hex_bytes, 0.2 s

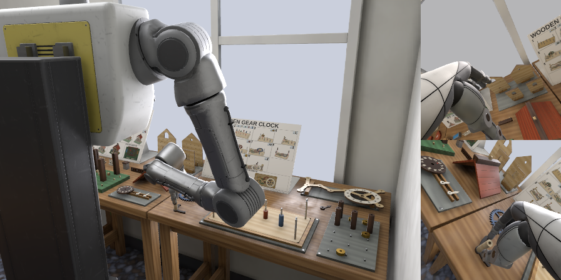R -143 561 1109, 0 100 0, 7 0 100, 12, tips 15 31 134, 16 71 136, 7 46 80, -11 44 72. L -286 237 1386, 0 100 0, -33 0 -94, 104, tips 9 10 133, 25 -112 135, 6 -113 135, -11 -113 131. Base. Camera 607, -1 29 96, 100 2 0

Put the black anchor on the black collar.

800800800800800800EF08088358008097C3802800800800800800800800800800800800800000800800800800800800800800800800800800800800800
